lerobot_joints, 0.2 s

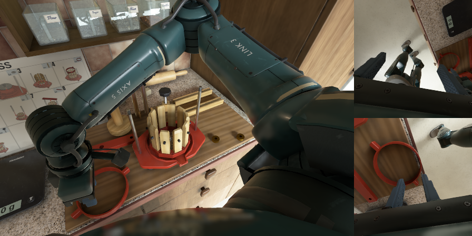R joints 103 16 -108 116 -87 66 26, 337 15 1018, 3 11 -99, -95 30 0, 36. L joints 134 71 -94 127 -55 111 -78, 282 281 1244, 0 0 -100, 65 -76 0, 110. Torso joints 479. Base. Head -38 45. Camera 94 -50 1410, 56 -44 -70, -61 -79 0
{"right_j1.pos": 103.1, "right_j2.pos": 15.5, "right_j3.pos": -108.0, "right_j4.pos": 115.7, "right_j5.pos": -87.4, "right_j6.pos": 65.6, "right_j7.pos": 25.7, "right_grip.pos": 33, "left_j1.pos": 134.0, "left_j2.pos": 71.2, "left_j3.pos": -94.0, "left_j4.pos": 126.8, "left_j5.pos": -54.7, "left_j6.pos": 110.7, "left_j7.pos": -78.1, "left_grip.pos": 100, "t1.pos": 479.5, "forward.pos": 0.0, "left.pos": 0.0, "turn_left.pos": 0.0, "pan.pos": -37.8, "tilt.pos": 44.6}

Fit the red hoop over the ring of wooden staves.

{"right_j1.pos": 99.2, "right_j2.pos": 10.9, "right_j3.pos": -107.8, "right_j4.pos": 108.3, "right_j5.pos": -86.7, "right_j6.pos": 63.6, "right_j7.pos": 5.9, "right_grip.pos": 33, "left_j1.pos": 133.9, "left_j2.pos": 71.3, "left_j3.pos": -94.0, "left_j4.pos": 126.8, "left_j5.pos": -54.7, "left_j6.pos": 110.7, "left_j7.pos": -78.1, "left_grip.pos": 100, "t1.pos": 480.1, "forward.pos": 0.0, "left.pos": 0.0, "turn_left.pos": 0.0, "pan.pos": -37.8, "tilt.pos": 44.6}
